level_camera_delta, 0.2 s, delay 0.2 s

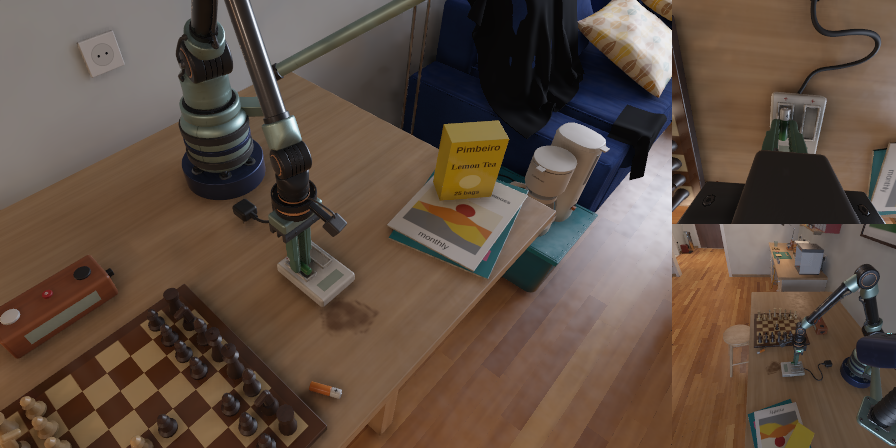R -68 665 528, -1 100 1, 70 0 71, 12. Camera 710, -1 73 68, 100 1 0

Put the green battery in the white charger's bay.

R500505500500499500510
